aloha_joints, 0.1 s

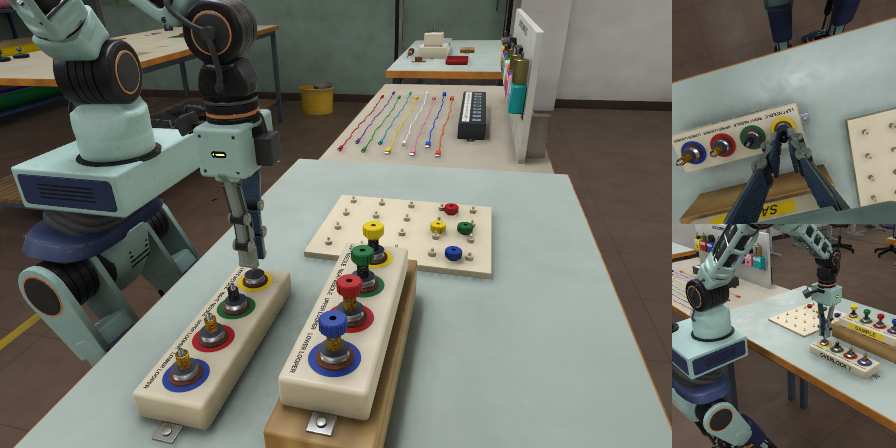R joints 83 37 66 120 -44 53 8, 384 -202 949, 0 0 -100, -1 100 0, 13. Torso joints 368. Base. Camera 661 -720 1277, -26 85 -46, 96 27 -3
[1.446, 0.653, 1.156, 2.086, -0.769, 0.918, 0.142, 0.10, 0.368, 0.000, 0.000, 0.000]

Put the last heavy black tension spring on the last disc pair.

[1.436, 0.661, 1.140, 2.089, -0.781, 0.905, 0.149, 0.08, 0.368, 0.000, 0.000, 0.000]
